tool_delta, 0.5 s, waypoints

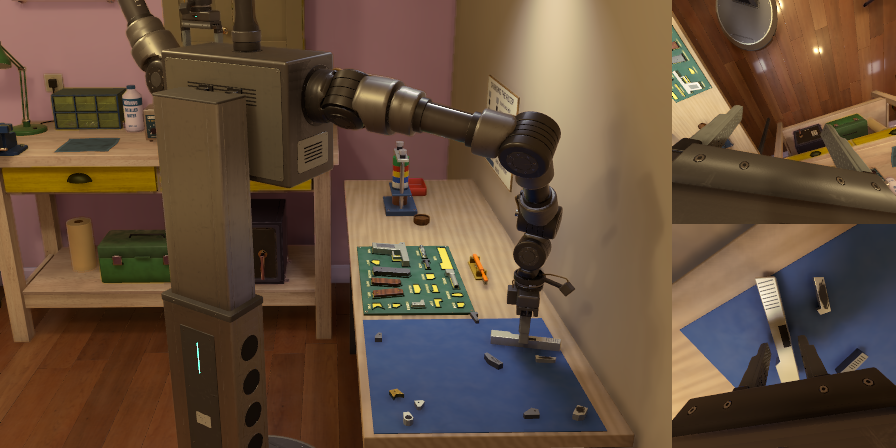R 432 836 1458, 0 100 0, -23 0 -97, 39. L -387 285 2121, 0 100 0, -84 0 55, 110. Base. Camera 863, 0 36 93, 100 0 0

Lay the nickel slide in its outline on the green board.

R501500517500500500496 L500500500 B500500500
